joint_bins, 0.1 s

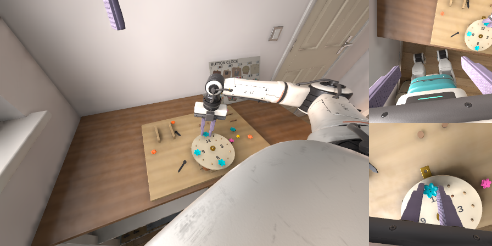R joints 57 75 -63 112 -100 89 83, 394 -378 79, 0 0 -100, -74 -68 0, 27. L joints 150 -3 -103 55 -31 112 -117, 340 -30 531, 0 0 -100, 0 -100 0, 128. Torso joints 329. Base. Camera 136 -49 542, 57 -43 -70, -60 -80 0

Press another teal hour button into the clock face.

127 128 127 128 127 127 128 36 128 128 128 128 128 128 128 255 128 128 128 128
